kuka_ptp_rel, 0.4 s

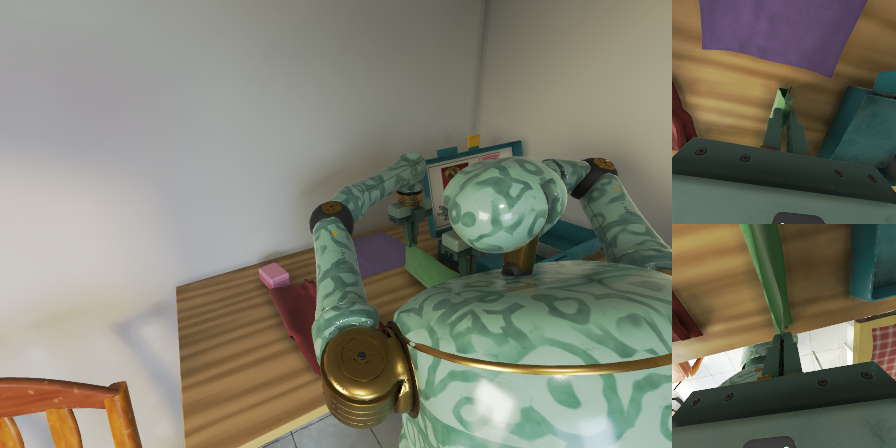R joints 138 26 -86 122 -102 115 -136, 424 -73 114, 1 -5 -100, 25 -97 5, 3. L joints 132 1 -91 61 145 -116 113, 629 -24 114, 2 -5 -100, 24 -97 5, 8. Torso joints 88. Base. Camera -150 305 544, 91 -14 -40, -18 -98 -8

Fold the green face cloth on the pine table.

R: PTP_REL {A1 -0.26, A2 -6.60, A3 -2.45, A4 -1.51, A5 -1.97, A6 0.21, A7 3.61}
R: GRIP(5.7)
L: PTP_REL {A1 -2.90, A2 7.69, A3 1.81, A4 10.43, A5 -5.30, A6 6.41, A7 -0.54}
L: GRIP(5.3)
